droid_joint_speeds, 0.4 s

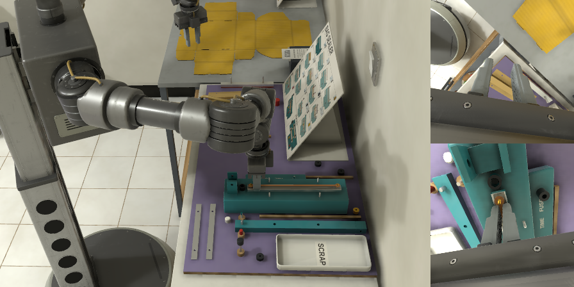R joints 97 47 -118 109 -67 -2 -7, 475 -348 894, 0 0 -100, 39 92 0, 4. L joints -60 143 40 107 -55 14 70, 510 340 985, 0 0 -100, 99 11 0, 28. Torso joints 767. Base. Camera 60 -1338 1973, 22 73 -65, 94 -33 -6

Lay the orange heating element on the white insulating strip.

[0.00, 0.00, 0.00, -0.01, 0.00, 0.00, 0.00, 0.88, 0.00, 0.00, 0.00, 0.00, 0.00, 0.00, 0.00, 0.74, 0.000, 0.000, 0.000, 0.000]
